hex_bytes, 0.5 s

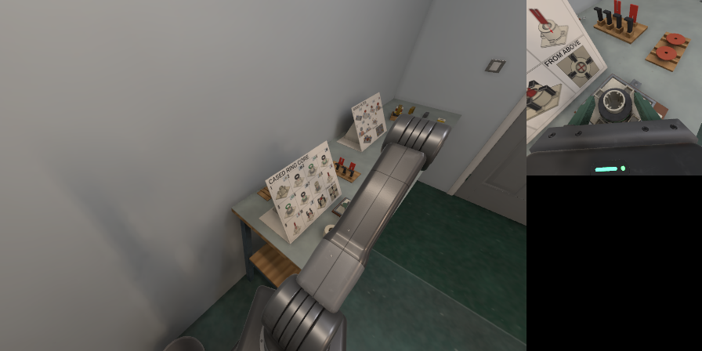R 421 738 661, 3 66 75, 100 0 -4, 71. Base. Camera 790, 0 64 77, 100 0 0

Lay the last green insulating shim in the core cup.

B7D64D5B49517B36E65A6800800800
